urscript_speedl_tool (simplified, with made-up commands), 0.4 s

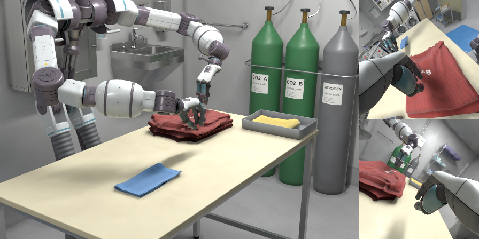R 67 637 2028, 33 87 37, 58 -49 65, 6, tips 21 44 153, 29 72 154, 6 71 155. L 120 628 2392, 0 100 0, 45 0 89, 14, tips 21 -40 153, 30 -75 155, 6 -75 155. Base. Camera 764, 0 29 96, 100 0 0

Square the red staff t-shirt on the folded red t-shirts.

right: speedl(in_tool([0.000, 0.000, 0.000, 0.00, 0.00, 0.00]), a=5)
right: rq_move(241)
right: set_thumb([0.000, 0.000, 0.000])
right: set_index([0.000, 0.000, 0.000])
right: set_middle([0.000, 0.000, 0.000])
left: speedl(in_tool([-0.064, -0.084, 0.002, -0.01, 0.00, -0.06]), a=5)
left: rq_move(224)
left: set_thumb([0.003, 0.000, 0.000])
left: set_index([0.000, 0.000, 0.000])
left: set_middle([0.000, 0.000, 0.000])
set_base([0.000, 0.000, 0.000])
